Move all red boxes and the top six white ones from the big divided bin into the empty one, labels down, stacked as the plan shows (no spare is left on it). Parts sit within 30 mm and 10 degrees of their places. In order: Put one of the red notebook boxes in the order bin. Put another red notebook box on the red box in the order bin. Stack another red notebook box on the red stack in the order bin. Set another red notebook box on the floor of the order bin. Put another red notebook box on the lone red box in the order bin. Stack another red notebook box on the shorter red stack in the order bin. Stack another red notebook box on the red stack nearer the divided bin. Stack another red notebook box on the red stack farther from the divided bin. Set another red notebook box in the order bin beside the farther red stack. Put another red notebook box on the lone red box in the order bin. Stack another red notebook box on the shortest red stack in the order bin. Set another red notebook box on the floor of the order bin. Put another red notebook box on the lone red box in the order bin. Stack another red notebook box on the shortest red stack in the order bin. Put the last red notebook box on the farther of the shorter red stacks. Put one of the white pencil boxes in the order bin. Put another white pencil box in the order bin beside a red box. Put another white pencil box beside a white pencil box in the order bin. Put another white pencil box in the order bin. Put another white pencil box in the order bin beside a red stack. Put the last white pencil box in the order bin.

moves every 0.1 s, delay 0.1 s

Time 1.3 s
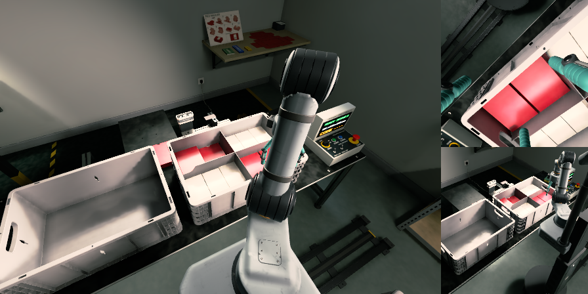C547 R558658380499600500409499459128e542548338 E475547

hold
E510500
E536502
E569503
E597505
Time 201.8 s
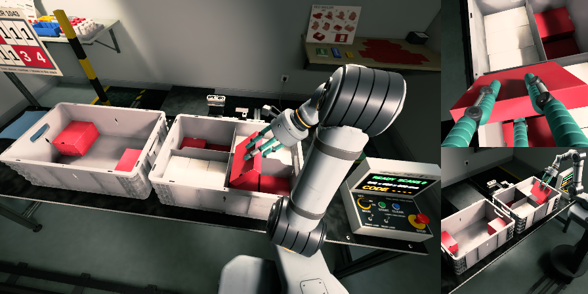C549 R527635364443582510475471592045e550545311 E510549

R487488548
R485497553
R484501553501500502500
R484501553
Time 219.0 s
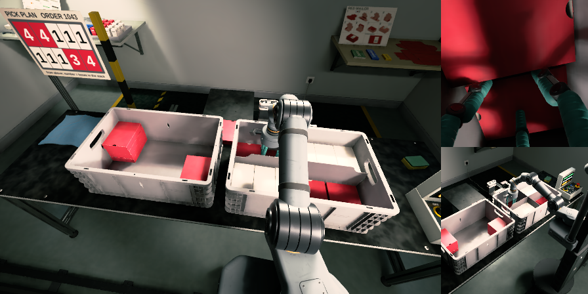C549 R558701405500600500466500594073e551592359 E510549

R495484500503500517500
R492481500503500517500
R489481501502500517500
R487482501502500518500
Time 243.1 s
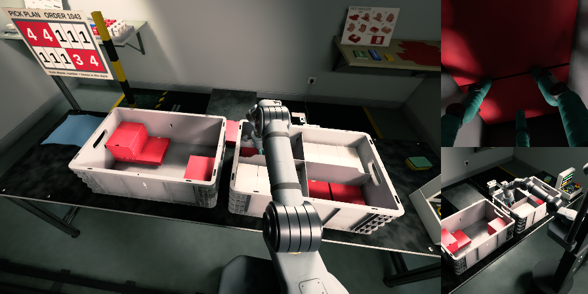C549 R563703405534594494468517593074e539599361 E510549

R504502500
R504501500
R506501499
R507502499
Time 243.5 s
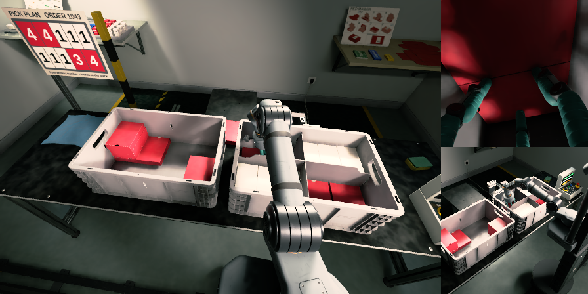C549 R565703404534594494468517593074e540599361 E510549

R506501499
R502501500
R498501501
R496502501
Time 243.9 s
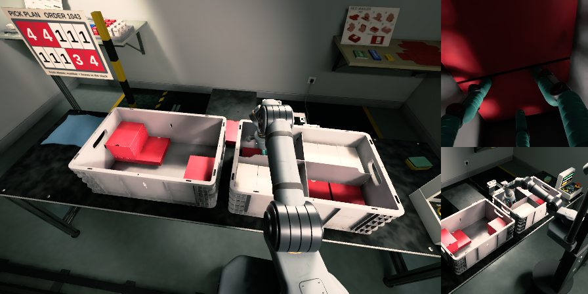C549 R567703404534594494468517593074e541599361 E510549

R495502501
R495502501
R495503502
R495502501
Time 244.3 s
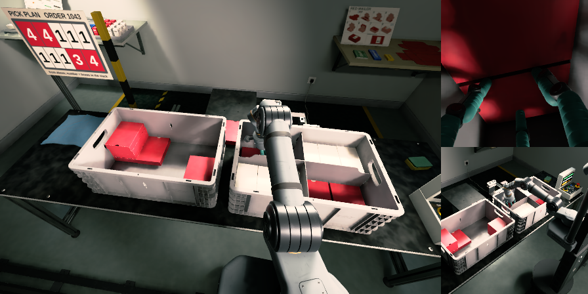C549 R565703404534594494468518593073e540599361 E510549

R495502501
R496502501
R496502501
R495502501
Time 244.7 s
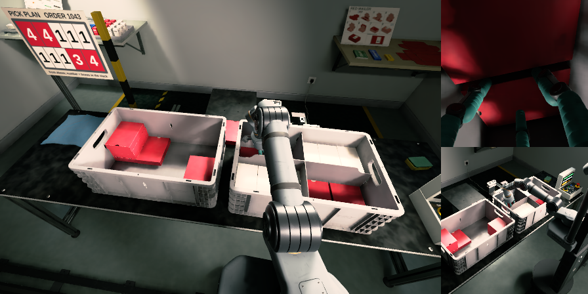C549 R563704404535594494468518593073e538600361 E510549

R495502501
R497503501
hold
hold
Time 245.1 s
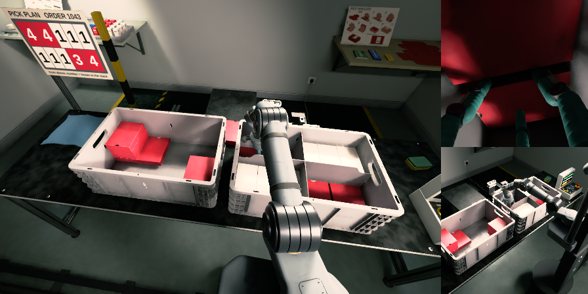C549 R562704405535594494468518593073e537601362 E510549

hold
R500504500501500504500
R501507500501500508500
R502508500502501510500
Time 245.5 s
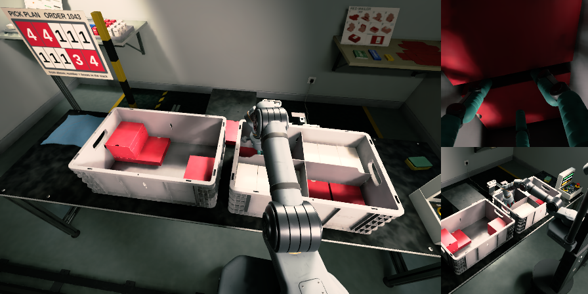C549 R562705405533594495468517593073e539601361 E510549

R502508500502501510500
R496505501501500506500
R490502502
R489502502
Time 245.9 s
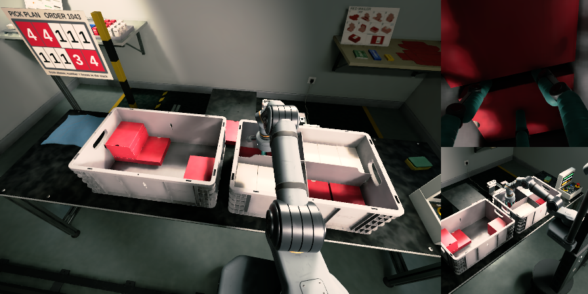C549 R563707405521598497467510594073e545599361 E510549

hold
hold
R492502501
R493501501500500503500
R493496501501500509500
